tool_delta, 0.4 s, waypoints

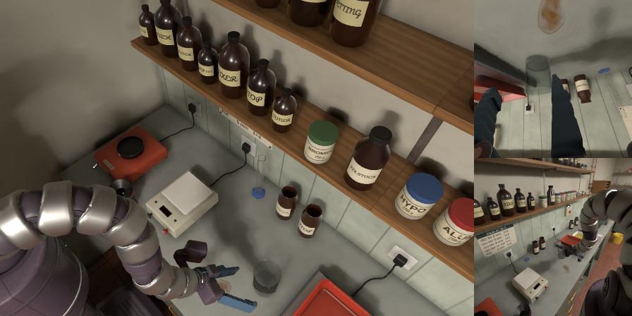R -3 1142 398, 59 72 37, -52 0 85, 115. Camera 2160, 0 79 61, 100 0 0

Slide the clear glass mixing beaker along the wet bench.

R485495608500479500500
